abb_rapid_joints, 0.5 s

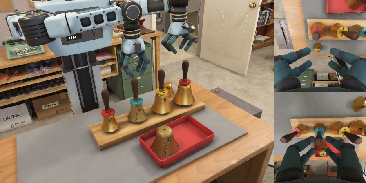R joints 95 -4 -86 74 -87 95 170, 428 105 266, -1 0 -100, 2 100 0, 25, tips 18 -20 131, 19 21 131, -19 21 131, -19 -21 131. L joints 92 81 -79 120 -83 101 -51, 390 337 282, 0 -1 -100, 0 -100 1, 41, tips 19 29 113, 19 -28 113, -19 -28 113, -19 29 113. Torso joints 707. Base. Camera 1104 -212 599, -79 37 -49, 46 88 -6
T_ROB_R: MoveAbsJ [94.6,-4.3,-85.6,74.3,-86.6,95.3,169.9], vmax, fine, tool0;
T_ROB_R: g_MoveTo 25.0;
T_ROB_R: Set_thumb [18.4,-20.5,131.3];
T_ROB_R: Set_index [18.6,20.7,130.9];
T_ROB_R: Set_middle [-18.6,21.2,131.4];
T_ROB_R: Set_ring [-18.6,-21.1,131.2];
T_ROB_L: MoveAbsJ [91.9,81.3,-79.1,119.8,-83.2,100.7,-50.9], vmax, fine, tool0;
T_ROB_L: g_MoveTo 40.8;
T_ROB_L: Set_thumb [18.6,28.5,112.7];
T_ROB_L: Set_index [18.6,-28.5,112.9];
T_ROB_L: Set_middle [-18.6,-28.4,112.6];
T_ROB_L: Set_ring [-18.6,28.5,112.7];
Set_torso [707.2];
Set_base [0.0,0.0,0.0];

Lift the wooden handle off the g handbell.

T_ROB_R: MoveAbsJ [93.4,-3.8,-86.6,74.8,-87.4,94.2,168.8], vmax, fine, tool0;
T_ROB_R: g_MoveTo 16.7;
T_ROB_R: Set_thumb [18.4,-15.5,129.3];
T_ROB_R: Set_index [18.6,13.7,128.9];
T_ROB_R: Set_middle [-18.6,13.2,129.4];
T_ROB_R: Set_ring [-18.6,-13.1,129.2];
T_ROB_L: MoveAbsJ [92.0,81.1,-79.0,119.8,-83.1,100.8,-50.7], vmax, fine, tool0;
T_ROB_L: g_MoveTo 40.9;
T_ROB_L: Set_thumb [18.6,28.1,112.8];
T_ROB_L: Set_index [18.6,-28.2,113.0];
T_ROB_L: Set_middle [-18.6,-28.8,112.5];
T_ROB_L: Set_ring [-18.6,28.8,112.6];
